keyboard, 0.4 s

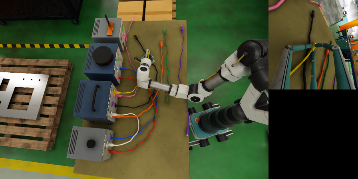R -17 1070 666, 12 52 84, 90 -41 12, 16, tips 0 -11 197, 11 6 199, -15 11 199. Base. Camera 1089, -11 94 32, 99 12 0

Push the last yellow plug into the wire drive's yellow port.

> r1 x16 thumb 0 8 -4 index -12 -6 -4 middle 11 -6 -4
